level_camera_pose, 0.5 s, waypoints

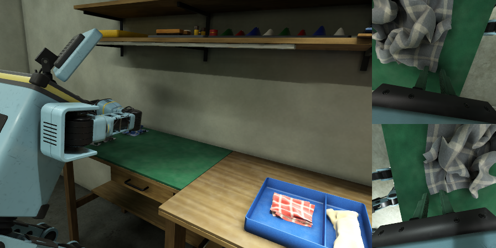R -481 489 1297, 3 100 6, 32 -7 94, 27. L -634 488 1391, 4 100 4, -62 6 -79, 27. Base. Camera 513, 1 27 96, 100 -5 0
R380622574503600506532493594027 L342622598504600504438506421027 B500500500

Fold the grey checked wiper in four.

R380624574 L342624598504600504439506421027
